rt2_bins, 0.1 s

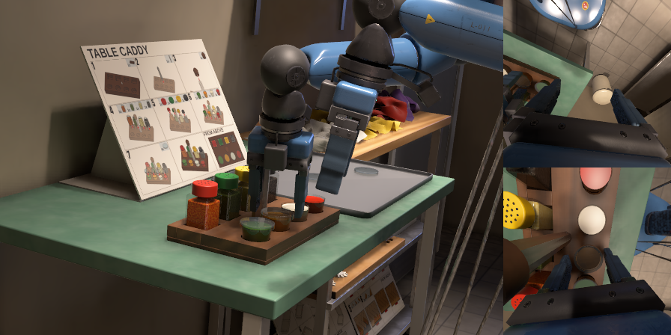R 395 40 63, 2 -17 -99, -100 -10 0, 61. L 267 238 174, 17 2 -98, -12 99 0, 94. Base. Camera 46 1284 422, 30 -93 -23, -94 -32 8

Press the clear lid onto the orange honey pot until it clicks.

0 128 128 130 128 128 128 89 128 128 128 128 128 128 0 128 128 128
